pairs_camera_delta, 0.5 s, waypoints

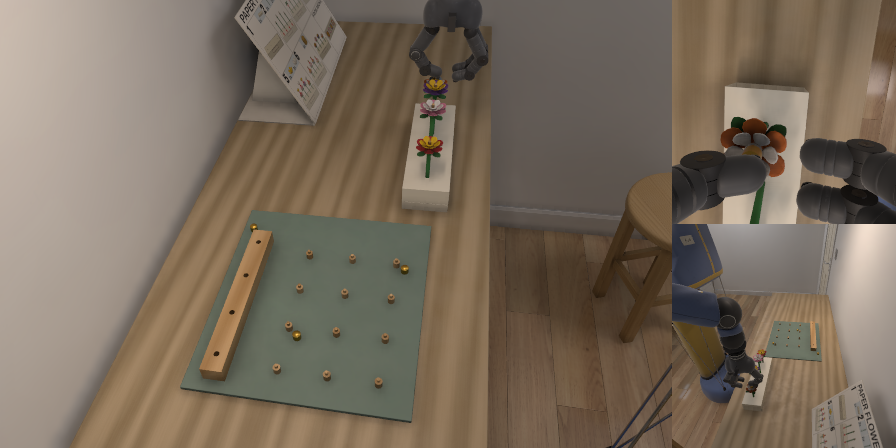R 232 -310 1220, 6 70 71, 98 8 -16, 19, tips 0 -23 161, 15 19 160, -15 19 160. Base. Camera 817, -6 -70 -71

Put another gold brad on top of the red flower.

position x=+0 y=-3 z=-3 rotation rx=-0.3 ry=+0.7 rz=-0.7 grip=-2 thumb thumb_x=+0 thumb_y=+1 thumb_z=-1 index index_x=+0 index_y=+0 index_z=+0 middle middle_x=+0 middle_y=+0 middle_z=+1 | base forward=+0 left=+1 turn_left=+0.1
